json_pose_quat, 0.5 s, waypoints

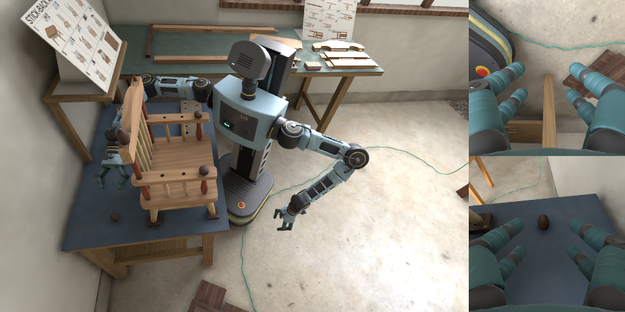R 630 -263 731, 70 52 -49, 60 -80 -1, 50, tips 19 -33 131, 19 33 131, -19 33 131, -19 -33 131. L 197 380 445, 14 -15 -98, 71 71 0, 50, tips 19 33 131, 19 -33 131, -19 -33 131, -19 33 131. Base. Camera 807 381 1595, -56 -30 -77, -56 82 9
{"right": {"position": [0.630, -0.263, 0.731], "rotation": [0.161, -0.820, -0.270, -0.477], "gripper": 0.050, "thumb": [0.019, -0.033, 0.131], "index": [0.019, 0.033, 0.131], "middle": [-0.019, 0.033, 0.131], "ring": [-0.019, -0.033, 0.131]}, "left": {"position": [0.197, 0.380, 0.445], "rotation": [0.096, 0.381, 0.919, -0.040], "gripper": 0.050, "thumb": [0.019, 0.033, 0.131], "index": [0.019, -0.033, 0.131], "middle": [-0.019, -0.033, 0.131], "ring": [-0.019, 0.033, 0.131]}, "base": [0.000, 0.000, 0.000]}

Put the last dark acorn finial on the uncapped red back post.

{"right": {"position": [0.690, -0.211, 0.710], "rotation": [0.194, -0.794, -0.324, -0.477], "middle": [-0.019, 0.034, 0.131], "ring": [-0.019, -0.034, 0.131]}, "left": {"rotation": [0.097, 0.384, 0.917, -0.040], "gripper": 0.049}}
